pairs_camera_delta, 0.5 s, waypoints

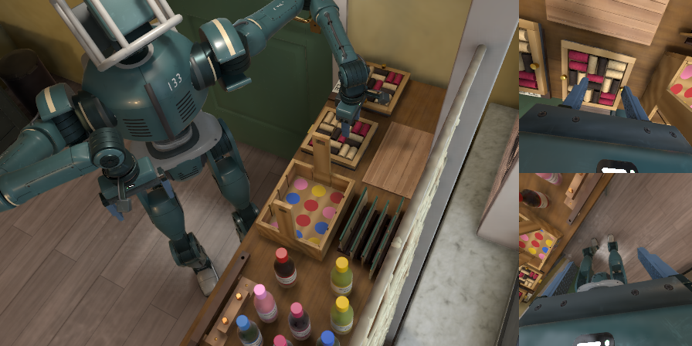R -257 68 1051, 13 55 82, -90 42 -13, 110. L 267 -142 1376, 13 53 84, -49 77 -41, 60. Base. Camera 1221, -13 -55 -82

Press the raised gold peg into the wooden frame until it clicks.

R: position x=+0 y=+0 z=+0 | L: position x=+24 y=-12 z=+4 rotation rx=+0.0 ry=-0.3 rz=-0.1 | base forward=+0 left=+0 turn_left=+0.0
